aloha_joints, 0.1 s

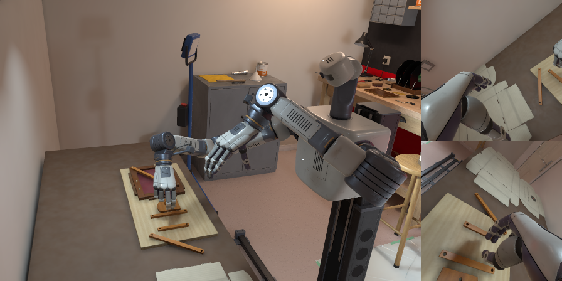R joints 58 25 -38 74 78 -89 -49, 620 -130 933, 0 0 -100, 14 99 0, 20, tips 16 29 125, 24 64 126, 7 65 126, -10 40 66, -21 39 59. L joints 116 43 -82 110 -98 93 -114, 519 141 1193, 0 0 -100, -100 0 0, 96, tips 15 12 123, 21 -106 124, 4 -106 125, -13 -107 122, -28 -104 102. Torso joints 673. Base. Camera 893 979 1651, -33 -86 -38, -94 34 4
[2.019, 0.744, -1.435, 1.917, -1.708, 1.621, -1.982, 1.00, 0.015, 0.012, 0.123, 0.021, -0.106, 0.124, 0.004, -0.106, 0.125, -0.013, -0.107, 0.122, -0.028, -0.104, 0.102, 1.012, 0.437, -0.665, 1.289, 1.368, -1.550, -0.863, 0.21, 0.016, 0.029, 0.125, 0.024, 0.064, 0.126, 0.007, 0.065, 0.126, -0.010, 0.040, 0.066, -0.021, 0.039, 0.059, 0.673, 0.000, 0.000, 0.000]

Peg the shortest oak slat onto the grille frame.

[2.019, 0.743, -1.435, 1.918, -1.707, 1.621, -1.981, 1.00, 0.015, 0.012, 0.123, 0.021, -0.106, 0.124, 0.004, -0.106, 0.125, -0.013, -0.107, 0.122, -0.028, -0.104, 0.102, 1.037, 0.352, -0.698, 1.229, 1.372, -1.560, -0.927, 0.21, 0.015, 0.029, 0.124, 0.024, 0.064, 0.125, 0.007, 0.065, 0.125, -0.010, 0.040, 0.066, -0.022, 0.039, 0.059, 0.673, 0.000, 0.000, 0.000]
